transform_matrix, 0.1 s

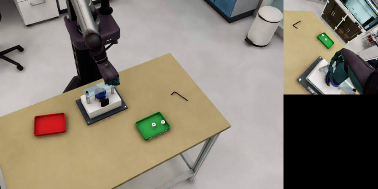R 507 -28 152, -1 -1 -100, 96 28 -2, 0, tips 17 37 106, 19 56 107, 6 45 63, -11 43 56, -22 42 51. Base. Camera 1347 -325 1255, -52 29 -80, 43 90 5
matrix: -0.283 0.959 -0.013 0.507 0.959 0.283 -0.010 -0.028 -0.006 -0.015 -1.000 0.152; gripper: 0.000; thumb: 0.017 0.037 0.106; index: 0.019 0.056 0.107; middle: 0.006 0.045 0.063; ring: -0.011 0.043 0.056; little: -0.022 0.042 0.051
base: 0.000 0.000 0.000

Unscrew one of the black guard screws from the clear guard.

matrix: -0.693 0.721 -0.004 0.511 0.721 0.693 -0.002 -0.026 0.001 -0.005 -1.000 0.153; gripper: 0.001; thumb: 0.019 0.047 0.101; index: 0.020 0.052 0.105; middle: 0.006 0.044 0.063; little: -0.021 0.041 0.051
